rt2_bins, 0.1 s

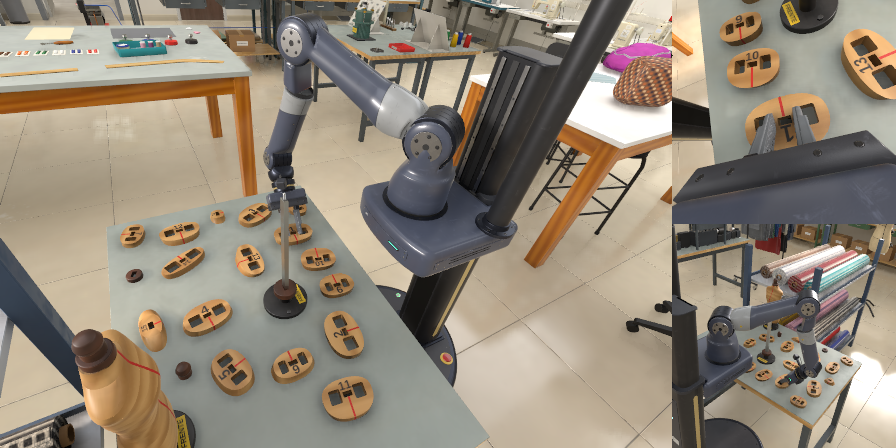R 308 -198 772, 3 67 -74, 100 -5 0, 27. Base. Camera 586 499 1448, -40 -65 -65, -89 45 9

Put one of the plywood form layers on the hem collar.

0 131 131 144 129 127 135 255 128 128 128
